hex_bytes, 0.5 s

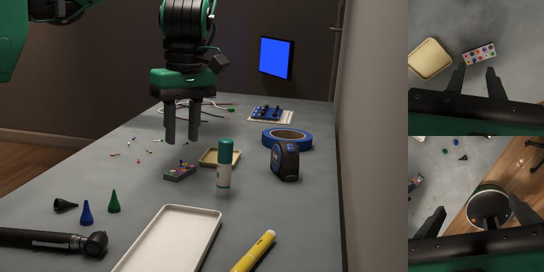R -264 29 701, 0 100 0, -86 0 -51, 110. L -30 247 832, 0 100 1, -86 0 -51, 36. Camera 1121, 1 28 96, 100 -4 0

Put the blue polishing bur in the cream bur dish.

7FF7FD7FF8008008000007F480483C800800800AC3
